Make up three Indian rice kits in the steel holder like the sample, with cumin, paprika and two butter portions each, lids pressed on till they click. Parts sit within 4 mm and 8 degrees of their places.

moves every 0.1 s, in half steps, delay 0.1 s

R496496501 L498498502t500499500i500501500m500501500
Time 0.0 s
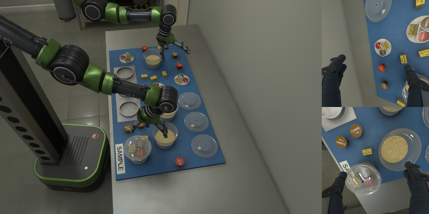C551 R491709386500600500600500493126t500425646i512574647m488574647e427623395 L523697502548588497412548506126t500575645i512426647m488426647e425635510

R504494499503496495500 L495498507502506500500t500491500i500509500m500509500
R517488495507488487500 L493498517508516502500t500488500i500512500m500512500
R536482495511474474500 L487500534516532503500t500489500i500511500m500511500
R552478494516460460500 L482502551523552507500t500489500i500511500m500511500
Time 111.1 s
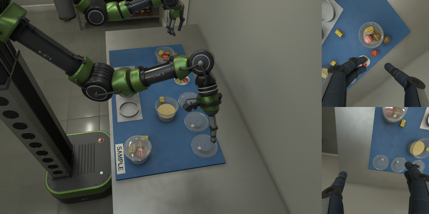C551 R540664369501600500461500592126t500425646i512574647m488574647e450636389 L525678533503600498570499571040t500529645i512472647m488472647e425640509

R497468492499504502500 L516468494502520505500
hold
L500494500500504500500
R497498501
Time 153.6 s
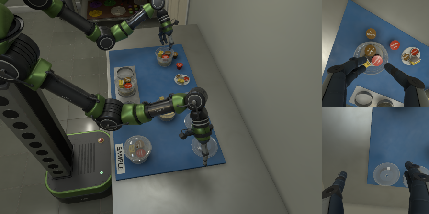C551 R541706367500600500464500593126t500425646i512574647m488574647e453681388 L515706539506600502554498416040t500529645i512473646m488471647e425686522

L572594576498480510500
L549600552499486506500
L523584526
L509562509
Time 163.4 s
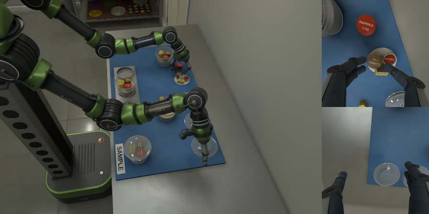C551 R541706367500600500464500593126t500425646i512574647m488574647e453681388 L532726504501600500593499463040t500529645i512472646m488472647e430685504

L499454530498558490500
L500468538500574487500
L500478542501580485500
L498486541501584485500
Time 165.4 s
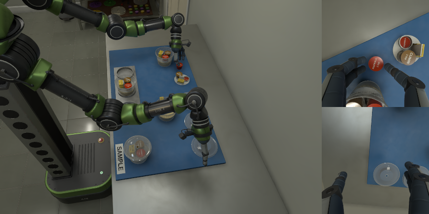C551 R541706367500600500464500593126t500425646i512574647m488574647e453681388 L533727526525596491466500406040t500529645i512472646m488472647e442668522

hold
L496498498
L495500497t500503500i500498500m500498500
L494504495499500502500
L494510495
L495520497
L496526498
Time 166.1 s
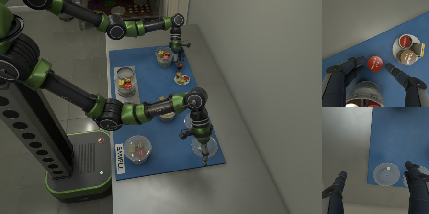C551 R541706367500600500464500593126t500425646i512574647m488574647e453681388 L533728525524597491466500406044t500532645i512470646m488470647e442668522

L496528500
L496524500
L496516500
L496510500
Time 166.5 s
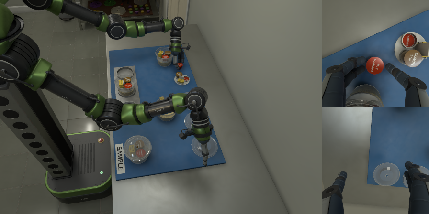C551 R541706367500600500464500593126t500425646i512574647m488574647e453681388 L533733525524597491466500406045t500532645i512470646m488470647e443668522

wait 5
L496498498
hold
hold
Lt500493501i500505500m500505500
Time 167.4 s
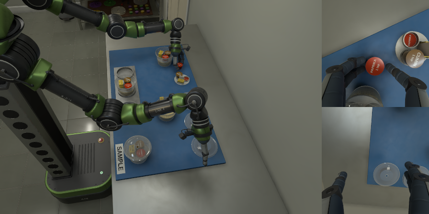C551 R541706367500600500464500593126t500425646i512574647m488574647e453681388 L533734525524597491466500406045t500532645i512470646m488470647e443668522

Lt500490501
Lt500496500m500505500
Lt500495500i500505500m500505500
Lt500498499i500501500m500501500
Lt500493498i500502499m500502499
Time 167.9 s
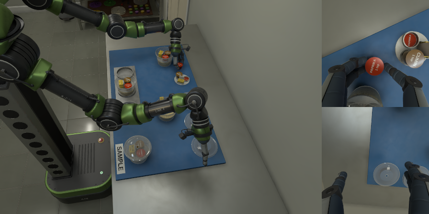C551 R541706367500600500464500593126t500425646i512574647m488574647e453681388 L533734525524597491466500406034t500526646i512474647m488475647e443668522

Lt500490497i500505498m500505498
Lt500490497i500507498m500507498
L496496498t500492498
hold
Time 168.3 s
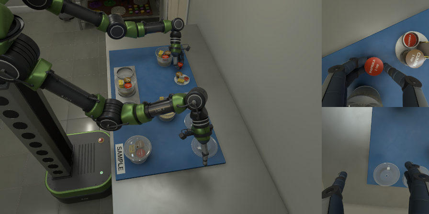C551 R541706367500600500464500593126t500425646i512574647m488574647e453681388 L533734525524597491466500406032t500523645i512474646m488474646e443668522

L496486498
L497470496
L502444481500494500500
L511418454500484500500
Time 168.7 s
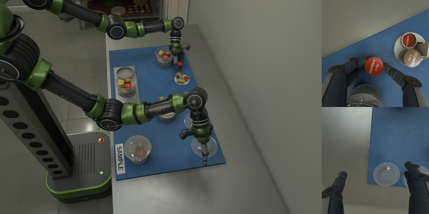C551 R541706367500600500464500593126t500425646i512574647m488574647e453681388 L533731525524597491466500406032t500523645i512474646m488474646e442668522

L522410420500472500500
L534420390501462498500
L537452380501460498500
L533488387499464497500
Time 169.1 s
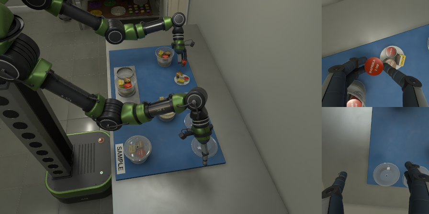C551 R541706367500600500464500593126t500425646i512574647m488574647e453681388 L537718513525597495481500402032t500523645i512474646m488474646e441671516

L524516416498472499500
L513528453
L505526480
L498516495
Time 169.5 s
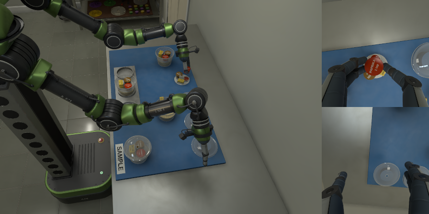C551 R541706367500600500464500593126t500425646i512574647m488574647e453681388 L541720500526597499495500400032t500523645i512474646m488474646e442673508

L496510498
hold
hold
hold
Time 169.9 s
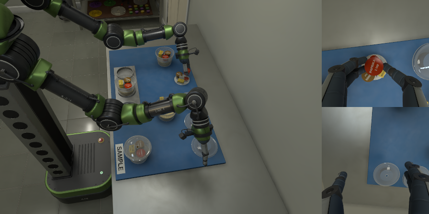C551 R541706367500600500464500593126t500425646i512574647m488574647e453681388 L541722499526597499496500400032t500523645i512474646m488474646e441673508

hold
hold
hold
L498498504
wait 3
L497512501
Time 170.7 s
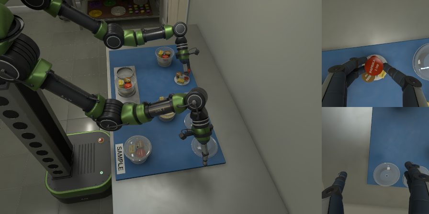C551 R541706367500600500464500593126t500425646i512574647m488574647e453681388 L542722499526597499496500400032t500523645i512474646m488474646e441673508

L499526502501500498500
L497538501
L497542501
L497540501
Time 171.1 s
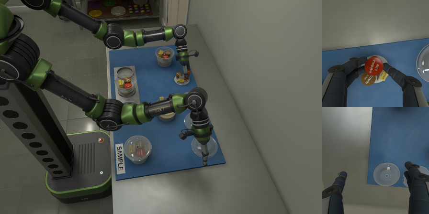C551 R541706367500600500464500593126t500425646i512574647m488574647e453681388 L542727500526596499496500400032t500523645i512474646m488474646e441673508

L497534501
L497524501
L496516500
hold
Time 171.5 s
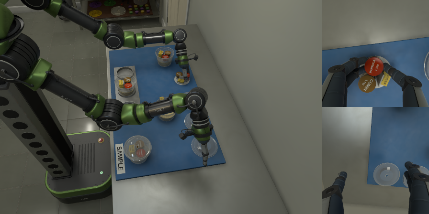C551 R541706367500600500464500593126t500425646i512574647m488574647e453681388 L542732500527596499496500400032t500523645i512474646m488475646e441673508

hold
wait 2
L497498501t500496499i500504499m500504499
Lt500501500i500501500m500501500
Lt500502500i500498500m500498500
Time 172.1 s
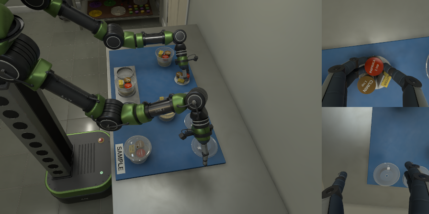C551 R541706367500600500464500593126t500425646i512574647m488574647e453681388 L542733500527596499496500400032t500524645i512474646m488475646e441673508

Lt500502500i500497500m500497500
Lt500502500i500497500m500497500
hold
Lt500503500i500501500m500499500
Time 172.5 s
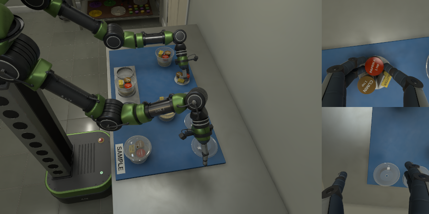C551 R541706367500600500464500593126t500425646i512574647m488574647e453681388 L542733500527596499496500400038t500526645i512471646m488472646e441673508

Li500501500
L497486501
L497466501t500501500
L496438498504502502500
L491414496508506506500
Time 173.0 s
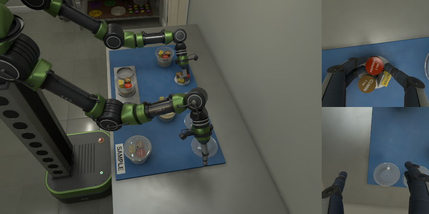C551 R541706367500600500464500593126t500425646i512574647m488574647e453681388 L542731500527596499496500400040t500529645i512472646m488471646e441673508

L483410490518518513500
L471424486534532523500
L466458482541540530500
L466494482541540530500
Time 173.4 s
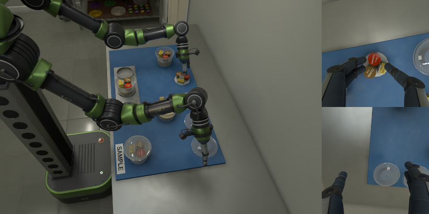C551 R541706367500600500464500593126t500425646i512574647m488574647e453681388 L540719499521598505487508401041t500529645i512472646m488471646e444670506

L474520485530530525500
L481532493519518516500
L488528497
L493520501
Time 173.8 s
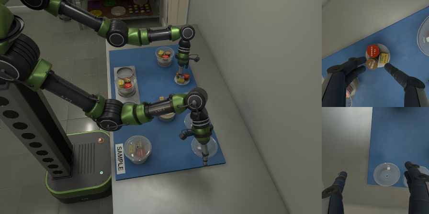C551 R541706367500600500464500593126t500425646i512574647m488574647e453681388 L535720496510597521467523408041t500529645i512472646m488471646e449663500

hold
hold
L497500501
hold
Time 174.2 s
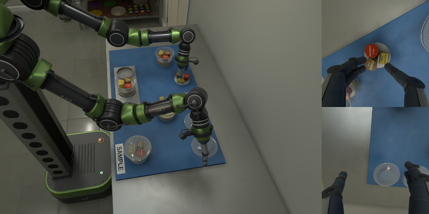C551 R541706367500600500464500593126t500425646i512574647m488574647e453681388 L535723496509597523466524409041t500529645i512472646m488471646e449663500

hold
L496500500t500496500i500504500m500504500
L496502500t500488500i500511500m500512500
L496504500i500511500
L496506500t500498500i500501500m500501500
L496514500t500496499i500503499m500503499
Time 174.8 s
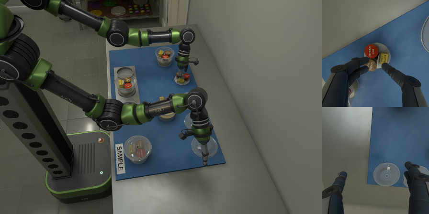C551 R541706367500600500464500593126t500425646i512574647m488574647e453681388 L535723496509597523466524409024t500520645i512480646m488480647e449663500

L496524500t500497500i500503500m500504500
L496530500t500498500i500502500m500502500
L496528500t500496498i500503499m500504499
L496522500t500499500i500502500m500502500
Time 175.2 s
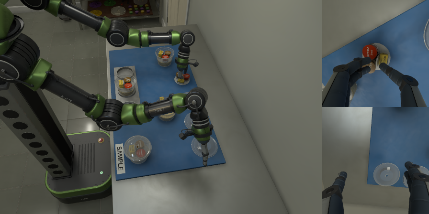C551 R541706367500600500464500593126t500425646i512574647m488574647e453681388 L535727496509597523466524409018t500517645i512482646m488483646e449663500

L497514501500500500500t500499500i500501500
Lt500497499i500502499m500503499
Lt500493497i500505498m500505498
Lt500501500i500499500m500500501
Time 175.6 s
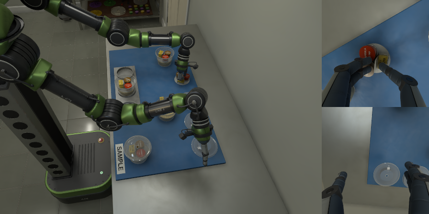C551 R541706367500600500464500593126t500425646i512574647m488574647e453681388 L535730496508597523466524409014t500516645i512484646m488485646e450662500

Lt500500501i500500501m500501500
Lt500498500i500502500m500502499
Lt500495498i500504499m500505498
Lt500496499m500504499
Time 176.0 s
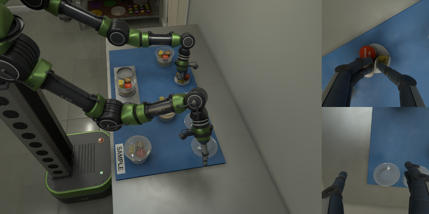C551 R541706367500600500464500593126t500425646i512574647m488574647e453681388 L535730496508597523466524409008t500512644i512486645m488488645e450662500

Lt500496499i500504499m500504499
Lt500501503i500501502m500500502
Lt500501503m500500502
Lt500506502i500501502m500496502
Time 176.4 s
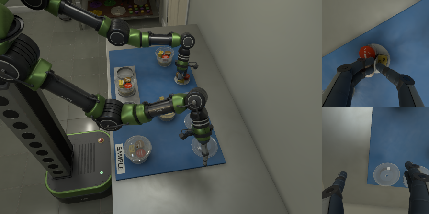C551 R541706367500600500464500593126t500425646i512574647m488574647e453681388 L535730496508597523466524409003t500510644i512489646m488490645e450662500

Li500504501m500496501
L495500502i500505500
Li500505500
Lt500498499i500502499m500502499
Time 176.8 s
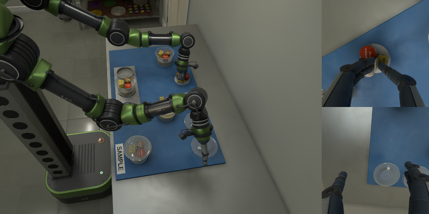C551 R541706367500600500464500593126t500425646i512574647m488574647e453681388 L535729496509597523466524409009t500515645i512491647m488487647e450662500

Lt500493498i500504498m500506498
Lt500490496i500507496m500509497
Lt500491497
Li500507497m500505498
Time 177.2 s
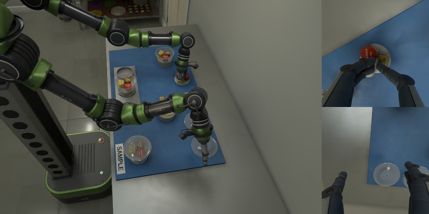C551 R541706367500600500464500593126t500425646i512574647m488574647e453681388 L535730496509597523466524409000t500510644i512493646m488492645e450662500

Lm500503499
hold
L496498500
L496496500m500504499
L494486499
L494472495
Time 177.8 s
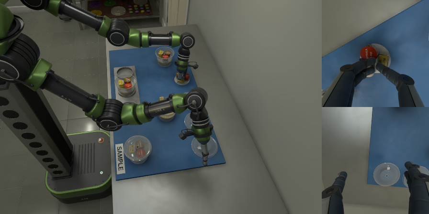C551 R541706367500600500464500593126t500425646i512574647m488574647e453681388 L535730496508597523466524409000t500509644i512493646m488493645e450662500

L486452473
L475434444
L463428414
L456428393
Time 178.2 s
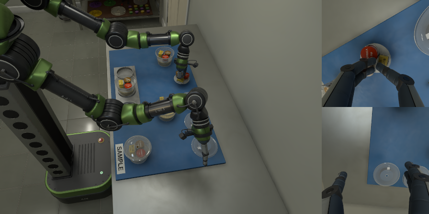C551 R541706367500600500464500593126t500425646i512574647m488574647e453681388 L533722491508597523466524409000t500509644i512494645m488493645e448665498

L451436379502500501500
L451442375503498499500t500493498m500505498
L449448374
L448454371
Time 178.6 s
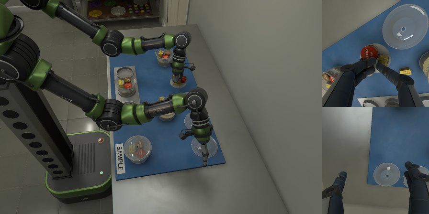C551 R541706367500600500464500593126t500425646i512574647m488574647e453681388 L526712472509597524466525409000t500509644i512494645m488493645e443670489

L446460371
L447464369500500500500t500493497i500508498m500506498
L449472370
L450480372503500499500
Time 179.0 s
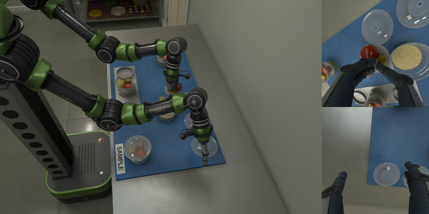C551 R541706367500600500464500593126t500425646i512574647m488574647e453681388 L518706451509597524467526409000t500509644i512494646m488493645e440672479

L455496388t500492497i500508497m500507497
L463510410
L475520442
L486522469
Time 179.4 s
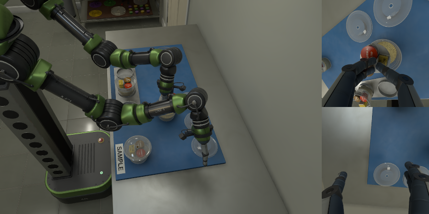C551 R541706367500600500464500593126t500425646i512574647m488574647e453681388 L512706433509596526467527410000t500509644i512494647m488493645e437671470

L492518489
L496512498
hold
L496502503
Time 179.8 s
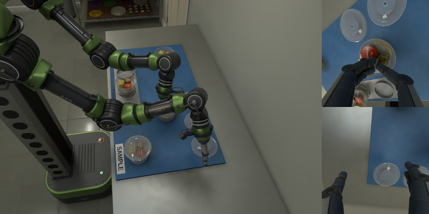C551 R541706367500600500464500593126t500425646i512574647m488574647e453681388 L511709430509596526467527410000t500509645i512494647m488493645e435672468

hold
hold
hold
L496504503494496499500
L496510505489492499500
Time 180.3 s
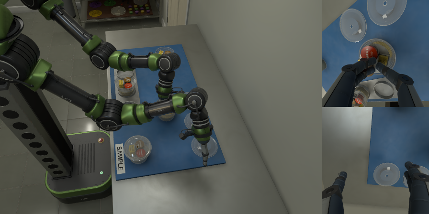C551 R541706367500600500464500593126t500425646i512574647m488574647e453681388 L511709430509596525467527410000t500509645i512494647m488493645e435672468

L496522505
L496532503494496499500
L497540501
L497542501
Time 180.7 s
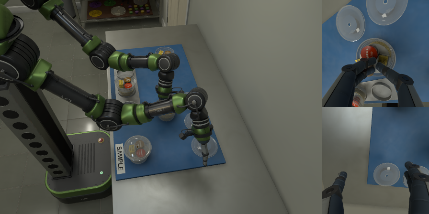C551 R541706367500600500464500593126t500425646i512574647m488574647e453681388 L510712430509597521470523407000t500509645i512494647m488493645e434674470

L496540503
L496534503
L498524504
L499516502
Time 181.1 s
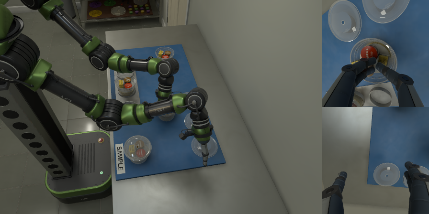C551 R541706367500600500464500593126t500425646i512574647m488574647e453681388 L510719430509597521470523407000t500509645i512494647m488493645e433676471

hold
L497502501
hold
hold
Lt500496498i500504498m500504498
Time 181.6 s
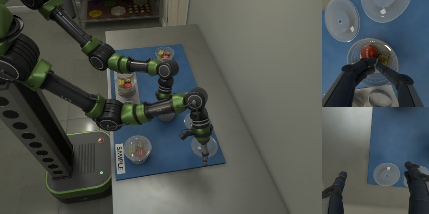C551 R541706367500600500464500593126t500425646i512574647m488574647e453681388 L510721430509597521470523407000t500509644i512494647m488493645e433676471

L496498503t500501500i500501500m500501500
L496496503t500502500i500498500m500498500
L497494501t500502500i500498500m500498500
L497492501
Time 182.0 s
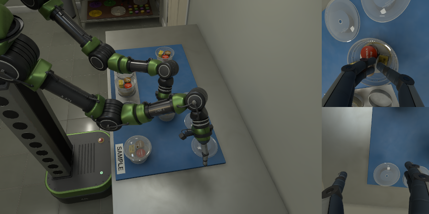C551 R541706367500600500464500593126t500425646i512574647m488574647e453681388 L510721430509597521470523407002t500511645i512493647m488492646e433676471

L497488501
L497478501i500497500
R497498505 L497464505m500499501
R500502522500494500500 L498450523498494499500t500500501i500497500m500498501
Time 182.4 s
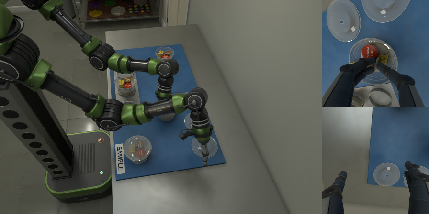C551 R541706367500600500464500593126t500425646i512574647m488574647e453681388 L510719430509597521470523407004t500512645i512491647m488491646e433676471

R505506546500488500500 L499444548496488498500
R512514587500476500500 L500450593493478497500t500501501
R519522624500466500500 L501460633490470498500
R524530651500460500500 L500472664487462498500
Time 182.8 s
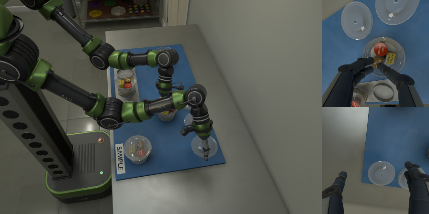C551 R542708375500600500456500590126t500425646i512574647m488574647e453681391 L511711439509598519477521405006t500512646i512489647m488489646e433677474

R526536660500456500500 L500478677486460498500
R525542662501456498500 L499484679487458498500
R523548657501458498500 L499488679487458498500
R520556640501462498500 L500490677489456499500
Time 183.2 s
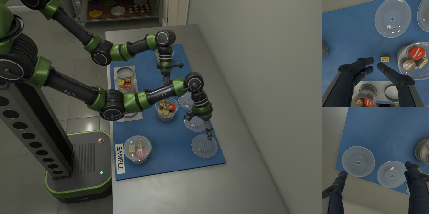C551 R547714401500600499436500577126t500425646i512574647m488574647e453681400 L511707467506599513499513401007t500513646i512489647m488489646e430684488

R517558614501468498500 L499494679488456501500
R511552576 L500496679488458501500
R505542542503488499500 L501496675488458501500
R499528515 L501498662490462502500
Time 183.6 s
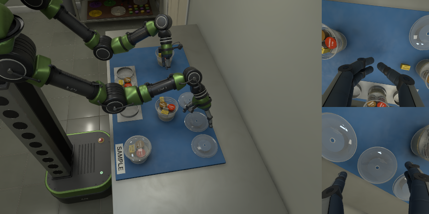C551 R550723418500600499424500566126t500425646i512574647m488574647e453679408 L512707495503600507523506403007t500513646i512489647m488489646e428687502

R498516504 L500498641493466501500
R498508499500500500500 L499498610495474502500
L498498574497482501500
L498498541
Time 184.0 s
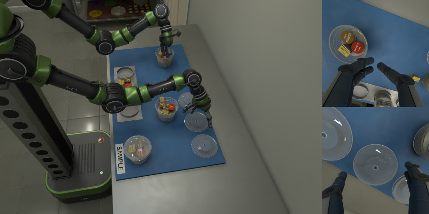C551 R550726419500600500423500564126t500425646i512574647m488574647e453679409 L512707517501600502540502409007t500513646i512489647m488489646e427686513

L498498519500494500500
hold
hold
hold
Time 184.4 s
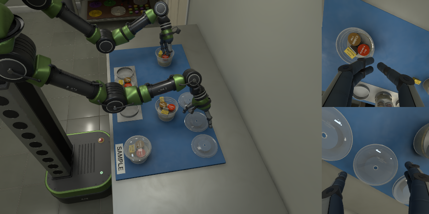C551 R550727419500600500424500565126t500425646i512574647m488574647e453679409 L512706521501600502544501410007t500513646i512489647m488489646e427686516

hold
hold
L499500497
L500500496
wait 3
